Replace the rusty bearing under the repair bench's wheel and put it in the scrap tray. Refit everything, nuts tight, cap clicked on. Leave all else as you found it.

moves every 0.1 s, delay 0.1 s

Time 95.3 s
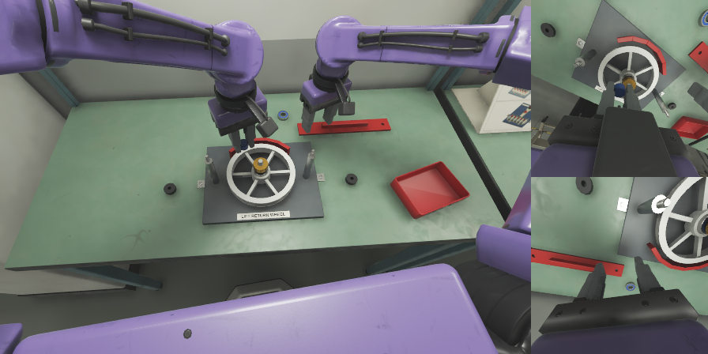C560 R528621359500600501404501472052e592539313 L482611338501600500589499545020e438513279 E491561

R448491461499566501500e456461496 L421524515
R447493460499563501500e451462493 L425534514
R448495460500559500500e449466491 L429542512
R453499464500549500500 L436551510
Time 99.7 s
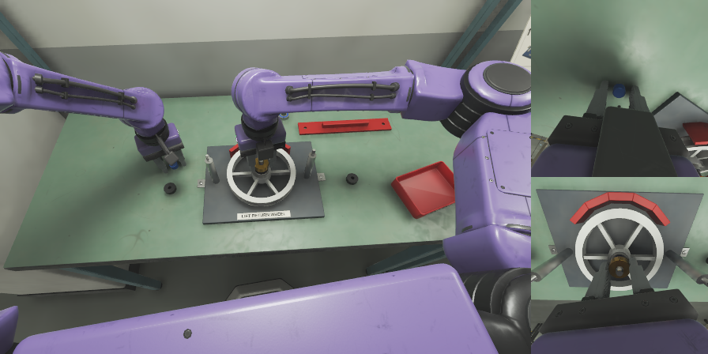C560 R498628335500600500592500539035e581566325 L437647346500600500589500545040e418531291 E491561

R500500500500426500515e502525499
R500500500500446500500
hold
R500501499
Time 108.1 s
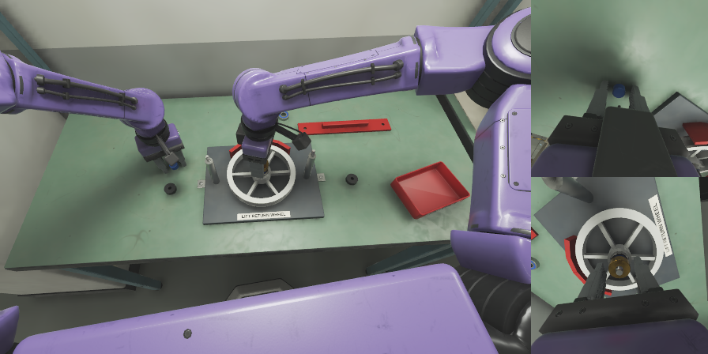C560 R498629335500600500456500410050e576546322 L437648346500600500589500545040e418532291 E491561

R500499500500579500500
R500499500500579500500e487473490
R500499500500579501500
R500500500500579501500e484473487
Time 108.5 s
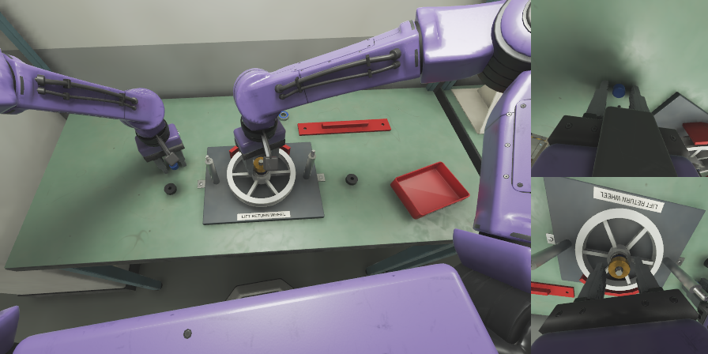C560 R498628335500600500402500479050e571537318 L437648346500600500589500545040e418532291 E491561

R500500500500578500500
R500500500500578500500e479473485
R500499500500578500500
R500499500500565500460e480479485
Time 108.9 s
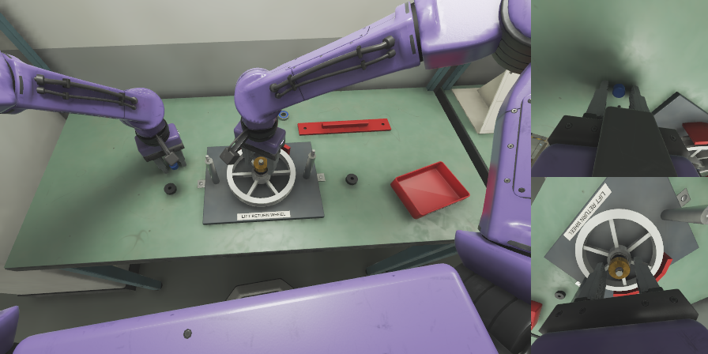C560 R498629335500600500422500563050e564527313 L437648346500600500589500545040e418532291 E491561

R501500501500541500460
R501500501500519500460
R500500501500506500490
R500500500500488500490
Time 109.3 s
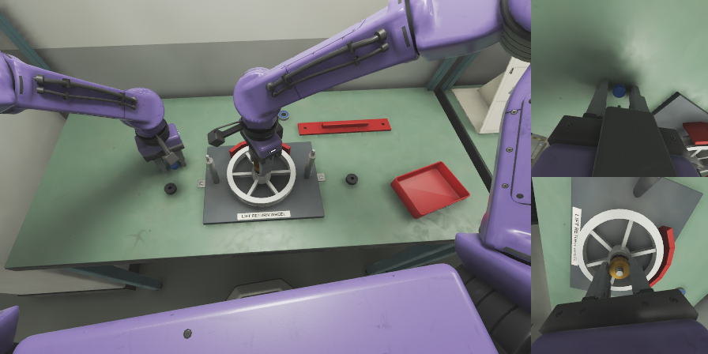C560 R498628335500600500450500586034e561524311 L437648346500600500589500545040e418532291 E491561

R500500500500463500490e513513510
R500500500500440500500
R500500500500428500500e524527518
R500500501500423500500
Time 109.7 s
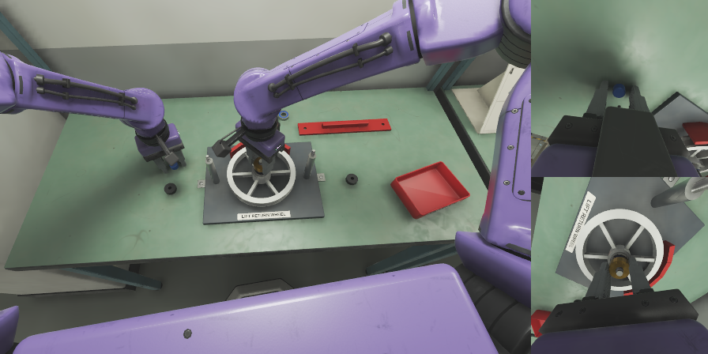C560 R498628335500600500418500557034e564527313 L437648346500600500589500545040e418532291 E491561

R500500501500422500500e523531516
R500500501500422500500
R500500501500422500500e519531512
R499500501500421500500
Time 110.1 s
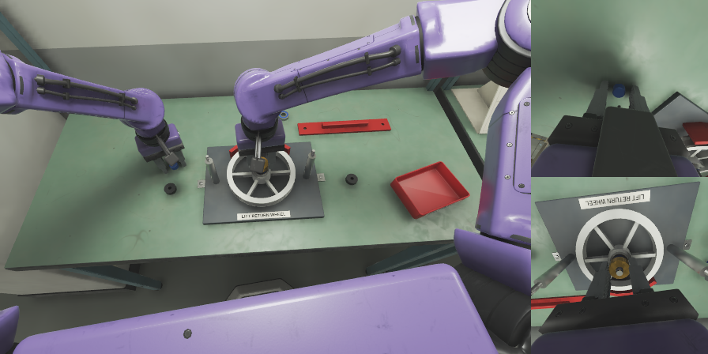C560 R498628335500600500407501462034e572538319 L437648346500600500589500545040e418532291 E491561

R499500501500421500500e514530510
R499500500500421500500
R499500500500422500500e511529508
R499500500500422500500
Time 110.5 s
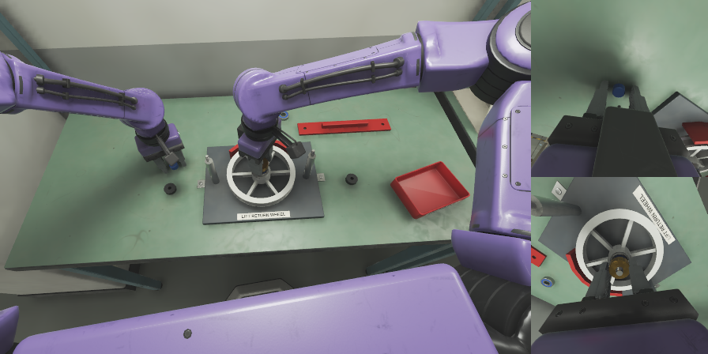C560 R498628335500600500472500404034e576548322 L437648346500600500589500545040e418532291 E491561

R499500500500421500500e507529506
R499500500500421500500
R499500500500421500500e506527504
R499500500500421500500
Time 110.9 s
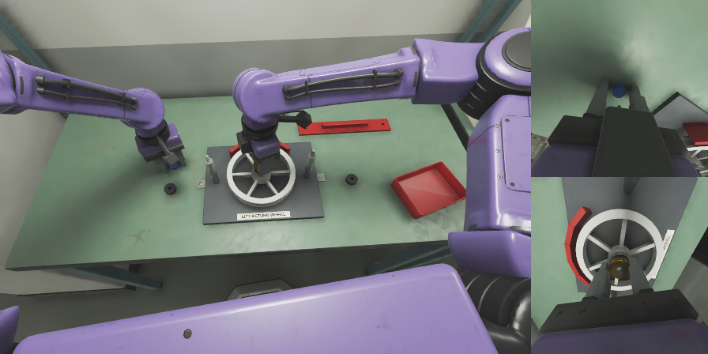C560 R498628335500600500548500412034e579554323 L437648346500600500589500545040e418532291 E491561

R499500499500422500500e503526503
R499500499500421500500
R499500499500421500500e502527502
R499500499500421500500
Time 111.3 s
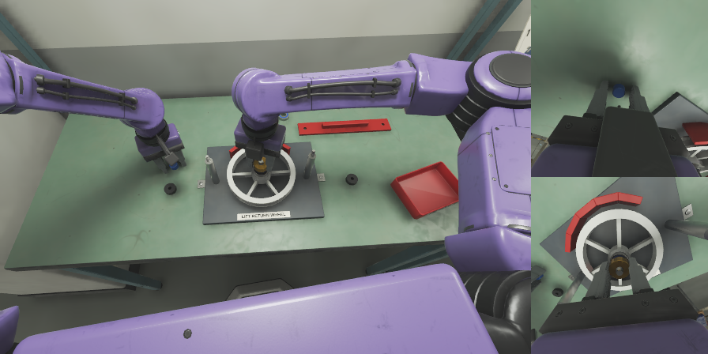C560 R498628335500600500600500495034e580564324 L437648346500600500589500545040e418532291 E491561

R500500499500422500500e502524501
R500500499500422500500
R500500499500421500500e501526499
R500500499500434500516
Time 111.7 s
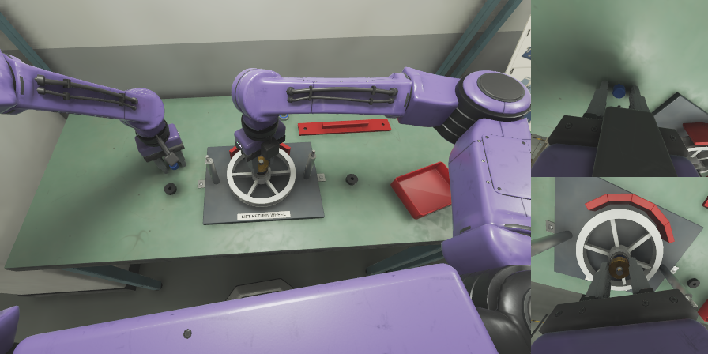C560 R498628335500600500567500574034e581572325 L437648346500600500589500545040e418532291 E491561

R500500499500458500500
hold
hold
R500500500500512500500
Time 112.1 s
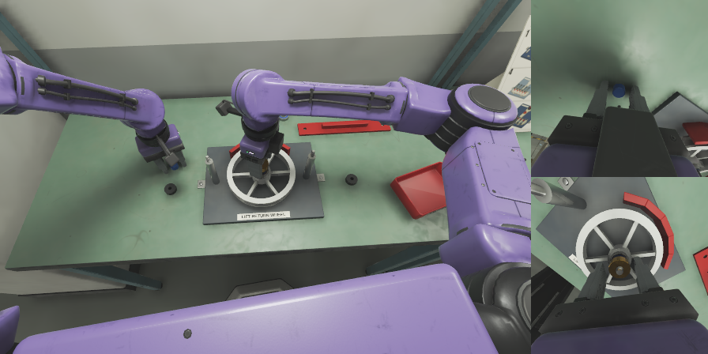C560 R498628335500600500535500593050e581576325 L437648346500600500589500545040e418532292 E491561

R500500500500537500500e499488501
R500500500500560500500e500483501
R500500500500573500500
R500499500500577500500e500478500
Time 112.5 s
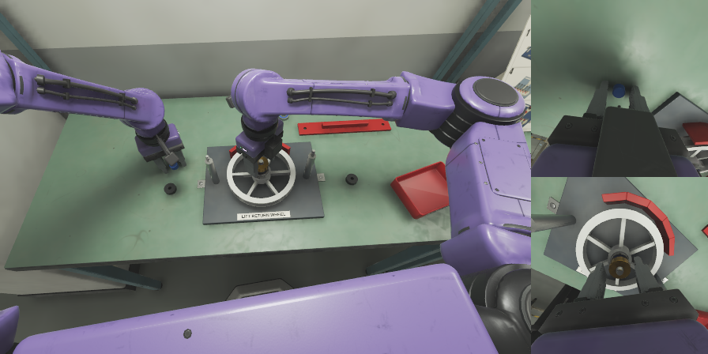C560 R497628335500600500579500562050e581571325 L437648346500600500589500545040e418532291 E491561

R500499500500578500500
R500499500500578500500e499477499
R500500500500579500500
R500500500499579500500e498477498
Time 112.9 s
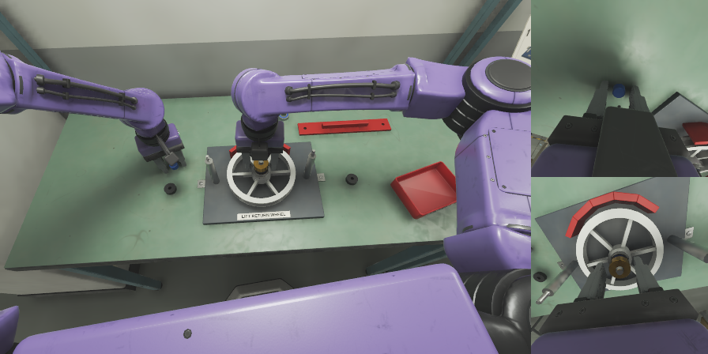C560 R498628335500600500599500489050e580565325 L437648346500600500589500545040e418532291 E491561

R500500500500579500500
R500500500500578500500e496477497
R500500500500578500500
R500499500500578500500e495477496
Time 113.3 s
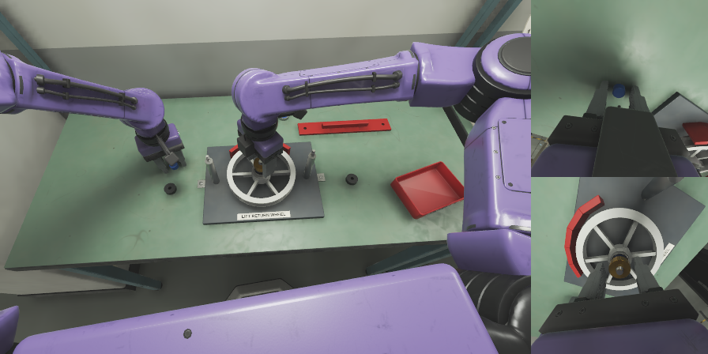C560 R498628335500600500543500410050e578554324 L437648346500600500589500545040e418532291 E491561

R500499500500579500500
R500499500500579500500e492477495
R500500500500579500500
R500500500500579500500e490473492
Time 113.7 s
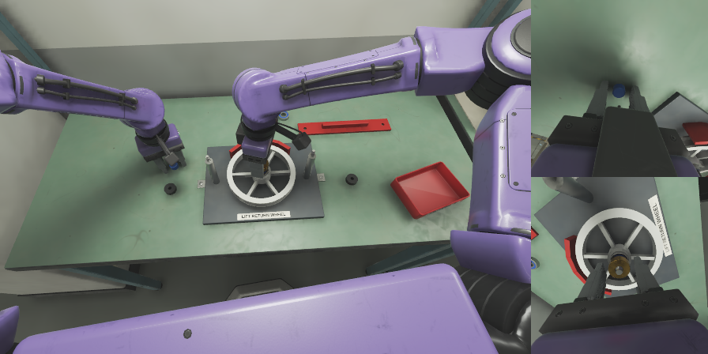C560 R497628335500600500456500410050e576546322 L437648346500600500589500545040e418532291 E491561

R500500500500579501500
R500499500500578501500e487473490
R500499500500578500500
R500499500500578500500e484473488
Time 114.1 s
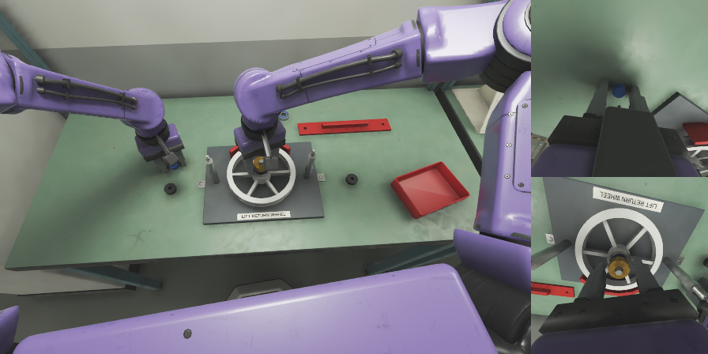C560 R497628335500600500402500478050e571537318 L437648346500600500589500545040e418532291 E491561

R500500500500579500500
R501500500500565500500
R501500500500541500500e490486492
R501499501500519500500
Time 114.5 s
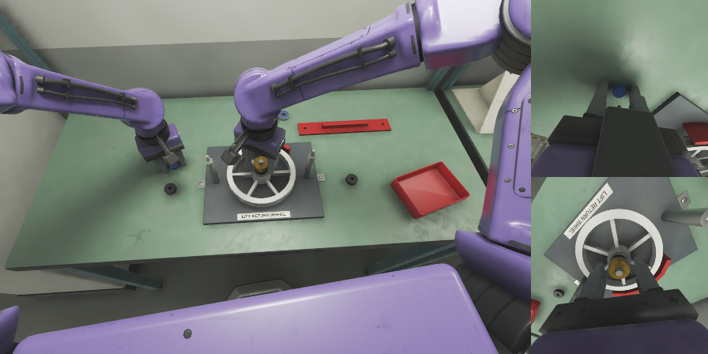C560 R498628335500600500414500552050e566528314 L437648346500600500589500545040e418532291 E491561

R500500500
hold
hold
R500500500500499500460
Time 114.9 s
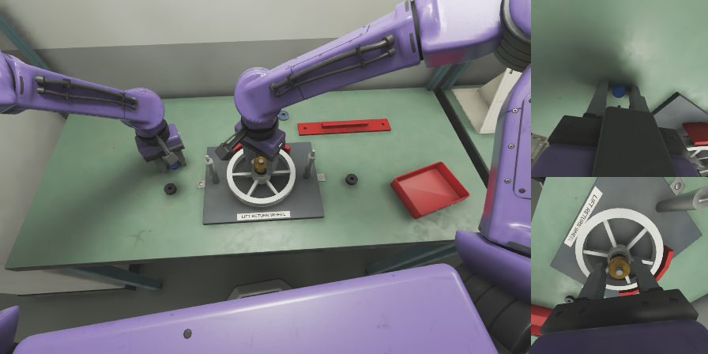C560 R498628335500600500417500556050e565528314 L437648346500600500589500545040e418532291 E491561

R500500500500499500460
R500499500500500501466
hold
R500499500500496500500
R500499500500475500500
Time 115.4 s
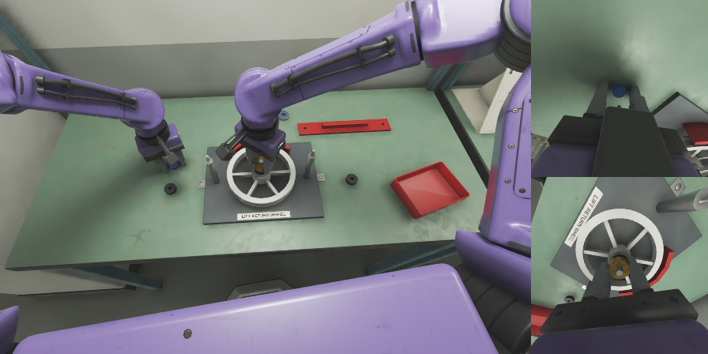C560 R498628335500600500417500556034e566528314 L437648346500600500589500545040e418532291 E491561

R500499500500451500500e515519510
R500499500500433500500
R500499500500425500500e520530514
R500499500500422500500
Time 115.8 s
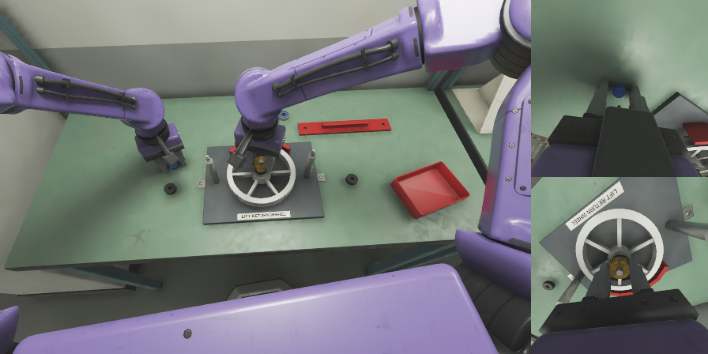C560 R498628335500600500401500516034e569533316 L437648346500600500589500545040e418532291 E491561

R500499500500422500500e517530512
R499499500500421500500
R499499500500421500500e513529509
R499499500500421500500
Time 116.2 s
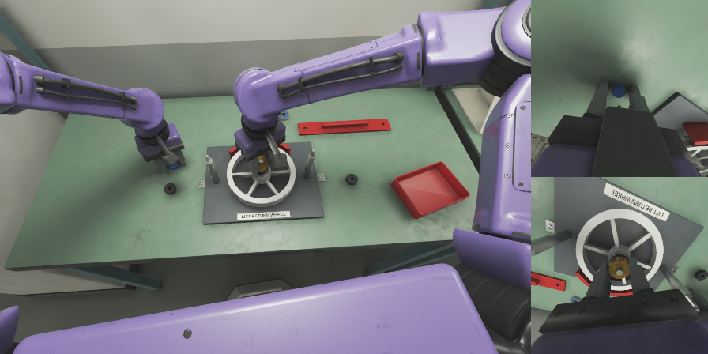C560 R498628335500600500433500426034e575545321 L437648346500600500589500545040e418532291 E491561

R499499500500422500500e510528507
R499499500500422500500
R499500500500422500500e508527505
R499500500500421500500
